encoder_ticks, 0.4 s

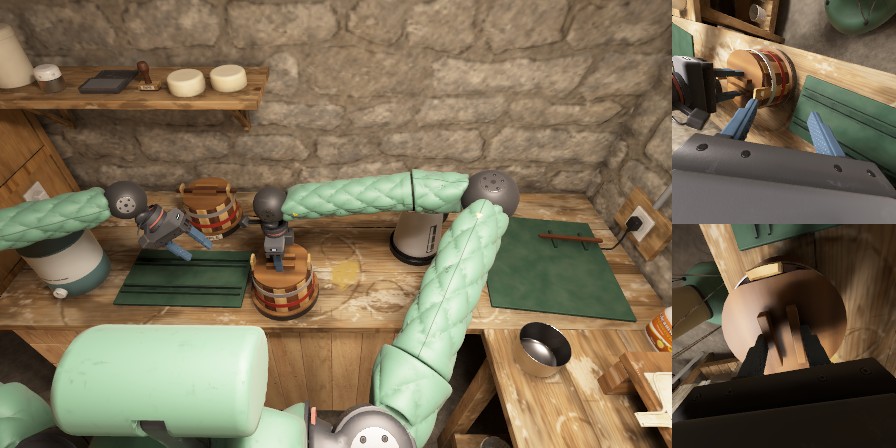R joints 112 37 -105 124 -76 80 -4, 600 -55 1061, 0 0 -100, 100 -5 0, 45. L joints 124 61 -113 129 126 -57 55, 574 151 1145, -3 -57 -82, 4 82 -57, 70. Torso joints 643. Base. Camera -91 -176 1873, 71 -4 -70, -5 -100 0
3326,2471,855,3455,1183,2954,2002,45,3464,2744,764,3516,3481,1404,2669,70,643,0,0,2048

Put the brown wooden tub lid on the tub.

3326,2471,855,3455,1184,2954,2002,58,3463,2744,764,3516,3481,1404,2668,70,643,0,0,2048
